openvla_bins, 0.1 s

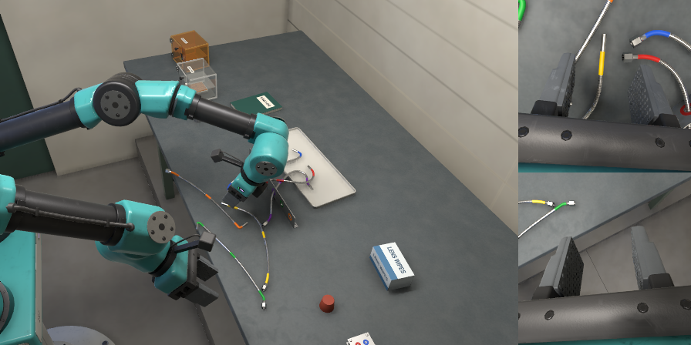R -98 212 885, 67 56 49, 8 60 -79, 50. L -61 55 1241, -45 49 75, 44 -60 66, 54. Camera 953, 4 -73 -69

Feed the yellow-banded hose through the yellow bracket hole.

128 128 128 128 128 128 135 128 133 133 128 125 125 50
